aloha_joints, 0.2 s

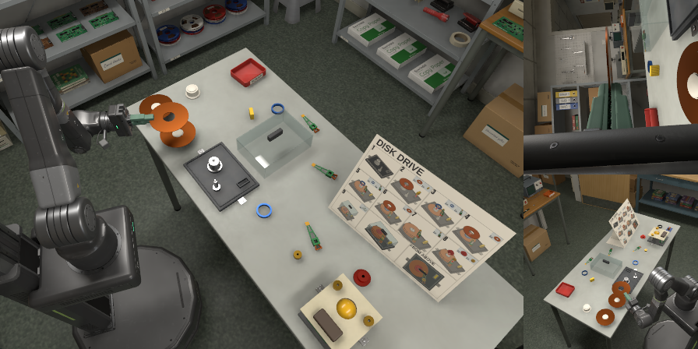R joints -87 53 118 -83 91 -99, 307 346 156, 98 -18 0, 0 0 -100, 1. Torso joints 492. Base. Camera 427 -526 1100, 15 50 -85, 96 -28 1
[-1.520, 0.928, 2.057, -1.446, 1.591, -1.724, 0.01, 0.492, 0.000, 0.000, 0.000]

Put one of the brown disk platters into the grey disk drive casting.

[-1.520, 0.929, 2.055, -1.447, 1.593, -1.725, 0.00, 0.492, 0.037, -0.046, 0.080]
